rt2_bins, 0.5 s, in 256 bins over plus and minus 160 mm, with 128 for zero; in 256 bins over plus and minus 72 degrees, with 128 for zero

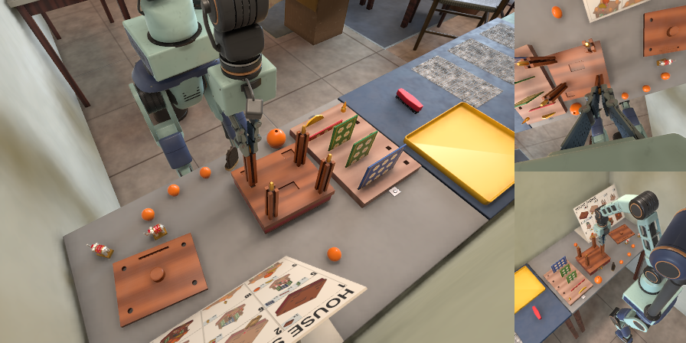R 461 -31 185, 0 -1 -100, -6 -100 1, 7. Base. Camera 804 -210 629, -50 29 -81, 54 84 -4

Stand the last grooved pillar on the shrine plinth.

0 129 129 122 128 128 128 255 128 128 128
